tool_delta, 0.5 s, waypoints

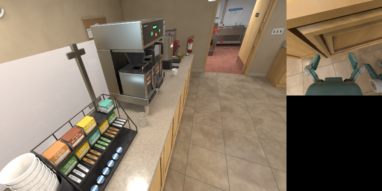R -788 1075 2977, -62 62 49, 62 -1 79, 70. Base. Camera 1800, -5 55 83, 100 9 0

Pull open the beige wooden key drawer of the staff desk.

R444529429498500501499 B500500500
